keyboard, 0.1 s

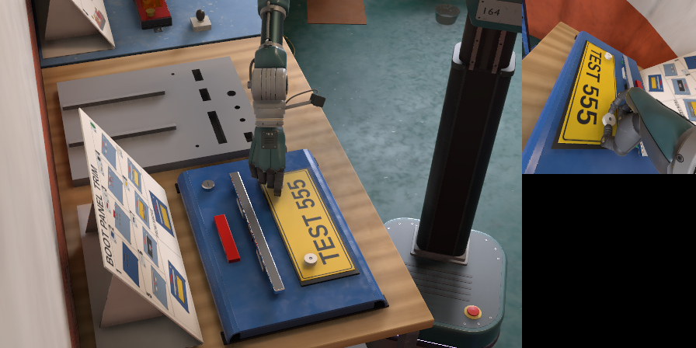R 47 1225 1273, 6 100 -3, -7 -3 -100, 10, tips 15 29 107, 19 64 109, 7 45 62, -10 43 56, -22 42 51. Base. Camera 1271, 1 68 73, 100 -1 0

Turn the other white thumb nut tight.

> x10 thumb -1 -7 4 index -2 7 6
